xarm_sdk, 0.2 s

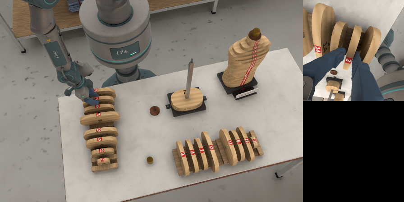R 323 -207 105, 3 27 -96, -99 14 0, 23. Base. Camera 1059 -86 1283, -47 10 -88, 29 96 -5
arm.set_servo_cartesian([323.3, -207.2, 104.8, 179.8, 15.5, -97.9])
arm.set_gripper_position(222)
base.move(0.0, 0.0, 0.0)

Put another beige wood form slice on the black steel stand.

arm.set_servo_cartesian([323.1, -206.3, 97.7, 179.9, 15.4, -97.9])
base.move(0.1, -0.2, 0.0)
